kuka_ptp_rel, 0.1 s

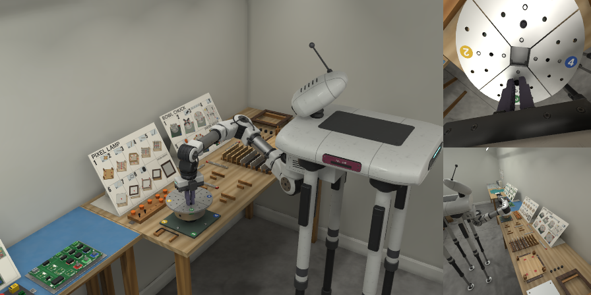R joints 22 110 -80 113 -68 91 120, 580 270 985, 0 0 -100, -46 -89 0, 9. Torso joints 580. Base. Camera -488 1559 2063, 51 -73 -45, -82 -57 -2

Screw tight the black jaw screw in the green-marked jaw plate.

PTP_REL {A1 0.47, A2 1.20, A3 -0.67, A4 0.14, A5 0.94, A6 -1.48, A7 11.98}
GRIP(0.0)
